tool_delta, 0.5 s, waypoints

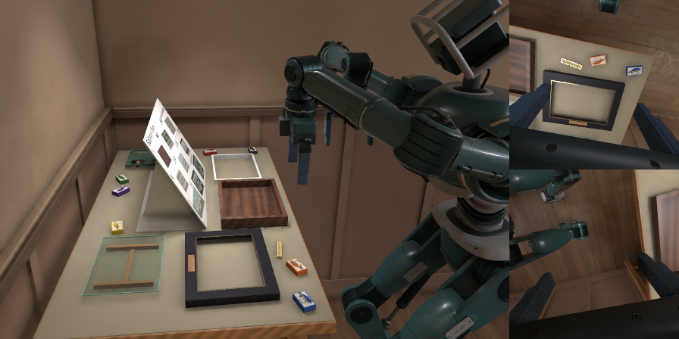R 268 418 1174, 0 100 -2, -100 0 -8, 110. L 100 384 902, 0 100 0, 9 0 -100, 110. Base. Camera 648, 1 40 92, 100 -2 0

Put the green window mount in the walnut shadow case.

R500501500500500500500 L499500501500500500500 B607446505
